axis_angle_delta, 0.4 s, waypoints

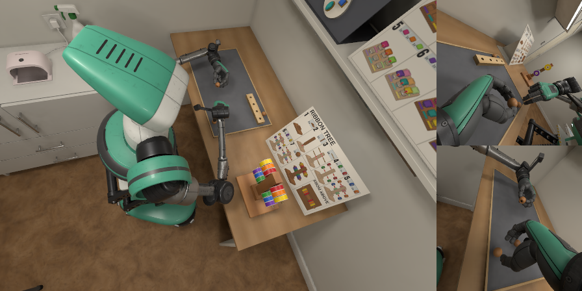R 378 130 876, 0 2 -100, 44 90 2, 34, tips 15 23 124, 23 71 125, 7 71 125, -10 40 66, -22 39 59. L 447 308 909, -57 -81 -10, -81 54 20, 18, tips 15 -29 124, 24 -61 126, 6 -63 125, -10 -43 56, -22 -42 51. Base. Camera 100 -411 1783, 24 37 -90, 95 -30 13

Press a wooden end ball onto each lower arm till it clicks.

right position: -0.1 -0.1 -2.4; rotation: -0.85 0.35 0.40 1.2; gripper: 3.3; thumb: 0.0 0.0 0.0; index: 0.0 0.0 0.0; middle: 0.0 0.0 0.0; ring: 0.0 0.0 0.0; little: 0.0 0.0 0.0
left position: 0.0 0.0 0.0; gripper: 0.3; thumb: 0.2 -1.2 -0.3; index: -0.1 0.7 -0.2; middle: 0.0 0.4 -0.1; ring: 0.0 0.0 0.0; little: 0.1 0.1 0.1
base: 0.0 0.0 0.0
